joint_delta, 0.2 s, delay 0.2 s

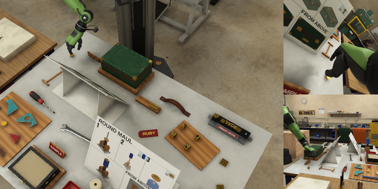R joints -58 69 119 -73 119, 195 -494 913, -10 -12 -99, 42 -90 7, 23, tips 15 20 124, 15 73 125, 6 44 74, -10 40 66. Torso joints 848. Base. Camera 1471 -548 2150, -55 20 -81, 36 93 -1

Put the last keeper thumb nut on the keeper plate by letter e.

R472413407548631499t500499500i500500500m500500500r500500500 B500500500
